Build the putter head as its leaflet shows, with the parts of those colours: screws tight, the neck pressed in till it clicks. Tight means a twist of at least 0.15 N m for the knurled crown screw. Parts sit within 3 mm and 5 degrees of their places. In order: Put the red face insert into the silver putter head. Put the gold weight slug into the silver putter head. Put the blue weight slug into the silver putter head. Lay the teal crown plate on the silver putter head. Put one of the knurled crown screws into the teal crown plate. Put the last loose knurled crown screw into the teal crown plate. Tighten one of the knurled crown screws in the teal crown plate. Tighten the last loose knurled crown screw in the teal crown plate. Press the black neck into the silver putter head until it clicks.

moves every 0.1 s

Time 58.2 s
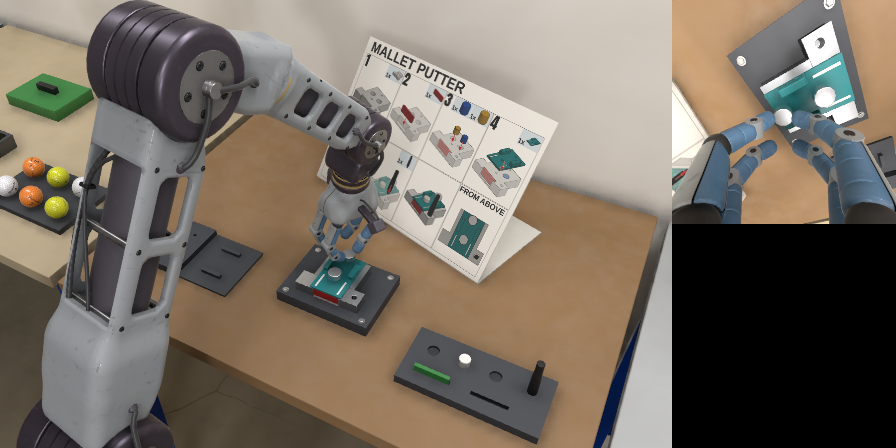C543 R503694450492599513417500444017t518483647i518516646m482517646r482484647e463576382

R501501500500505500500t500502499i500498499m500499500r500501499
R502501501500515500500t500507497i500492496m500494497r500506497
R503501502500527500500t500509497m500494497r500506497
R505501502500540500500t500507498
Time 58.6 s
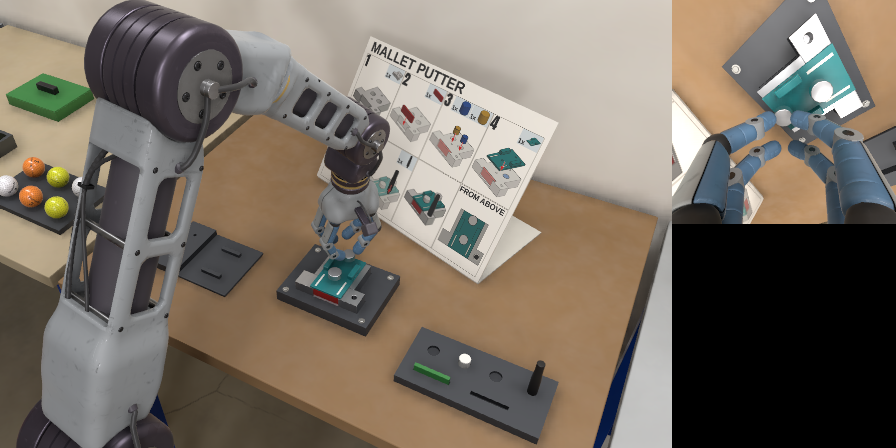C543 R504694451494599514409500458014t518485646i518515646m482512645r482489645e463576381

R506501501500549500500
R507501500500554500500m500499500
R507502499501554500500t500504499i500492498m500498500r500502500
R507502498501554500500t500505498i500491497m500497499r500503499
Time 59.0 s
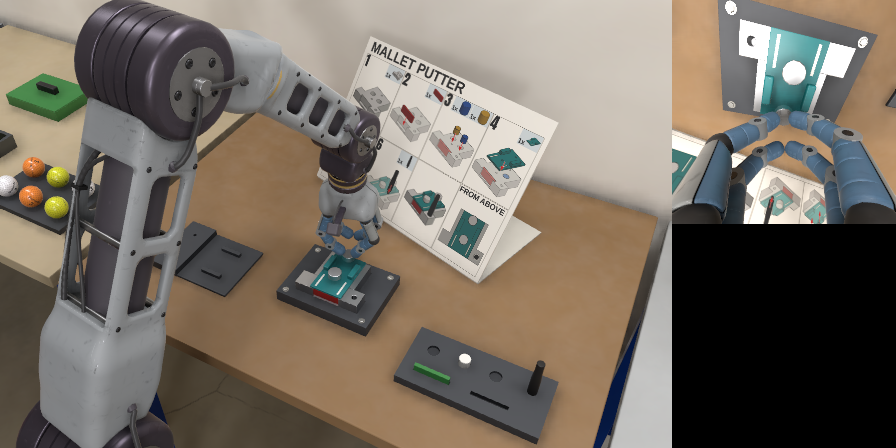C543 R507694451505599514407500536008t518489645i518513645m482508644r482493644e461575381

R506502497500554500500i500490496m500496498r500505498
R505502496500554500500t500505498i500489496m500495498r500505498
R504502494501554500500t500506497i500487495m500494497r500506497
R503502493501555500500t500507497i500486495m500493497r500507497
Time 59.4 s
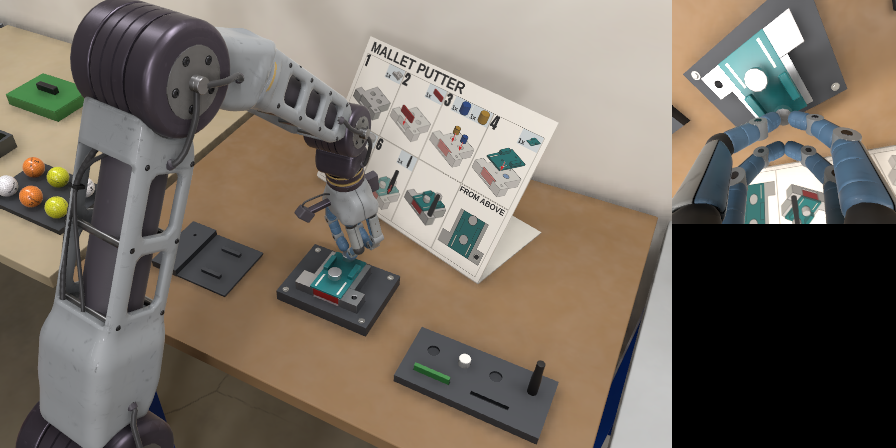C543 R509694449512599507458499591007t518489645i518512645m482507643r482494643e460575382

R502502493500557500500
R501502492500558500500
R499502492500560500500
R497502492500561500500
